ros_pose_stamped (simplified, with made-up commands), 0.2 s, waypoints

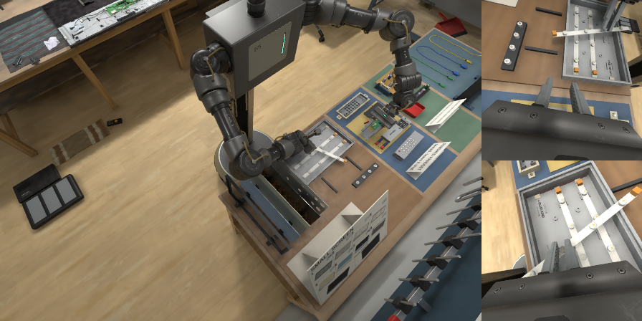R 427 58 60, 8 64 -76, 99 -12 0, 13. L 569 293 96, -6 -70 -71, -100 8 0, 33. Base. Camera 689 -577 1121, -36 26 -90, 64 77 -3
right_pose: {position: {x: 0.4265, y: 0.0576, z: 0.0596}, orientation: {x: -0.701, y: -0.625, z: -0.258, w: 0.227}}
right_gripper: {position: 0.0127}
left_pose: {position: {x: 0.5693, y: 0.2933, z: 0.0957}, orientation: {x: 0.625, y: -0.680, z: 0.260, w: 0.281}}
left_gripper: {position: 0.0331}
base: {forward: 0.0000, left: 0.0000, turn_left: 0.000}

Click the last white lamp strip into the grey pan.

right_pose: {position: {x: 0.4268, y: 0.0576, z: 0.0589}, orientation: {x: -0.702, y: -0.624, z: -0.258, w: 0.227}}
right_gripper: {position: 0.0103}
left_pose: {position: {x: 0.5670, y: 0.2893, z: 0.0956}, orientation: {x: 0.626, y: -0.679, z: 0.262, w: 0.281}}
left_gripper: {position: 0.0322}
base: {forward: 0.0000, left: 0.0000, turn_left: -0.001}
